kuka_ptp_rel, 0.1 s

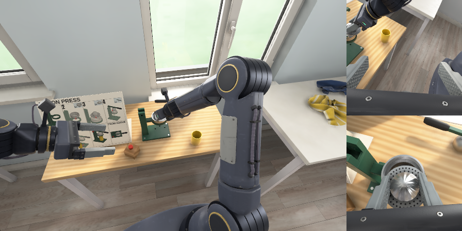R joints -3 39 -4 104 65 -6 94, 607 -177 188, 64 13 -75, 21 -98 0, 43. L joints -8 4 -6 115 45 65 88, 370 64 407, 5 -86 -51, -96 -18 22, 110. Torso joints 529. Base. Camera 47 -28 801, 63 -24 -74, -36 -93 0

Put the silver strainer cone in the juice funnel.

R: PTP_REL {A1 0.03, A2 0.22, A3 0.24, A4 -0.10, A5 -0.09, A6 -0.24, A7 0.14}
R: GRIP(33.3)
